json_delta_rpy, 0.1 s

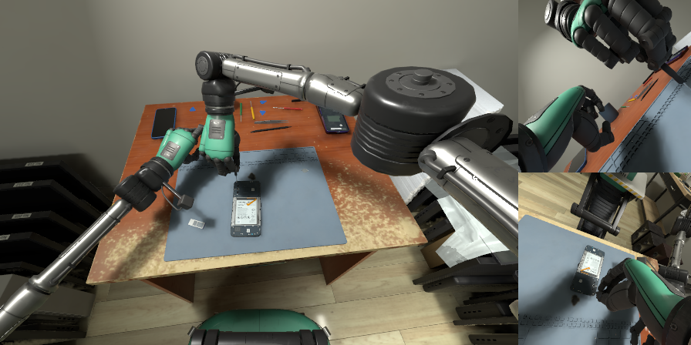R 481 61 845, 14 -14 -98, -97 19 -16, 0, tips 16 37 124, 21 50 122, 4 48 119, -9 33 67, -19 34 62. L 578 161 825, 73 -24 -63, -54 37 -76, 10, tips 17 -29 107, 18 -65 108, 7 -44 74, -10 -41 65, -21 -40 59. Base. Head 0 44. Camera 148 0 1258, 60 0 -80, 0 -100 0

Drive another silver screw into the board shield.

{"right": {"position": {"x": 0.1, "y": 0.6, "z": -0.4}, "rotation": {"roll": 0.0, "pitch": 0.0, "yaw": -1.0}}}
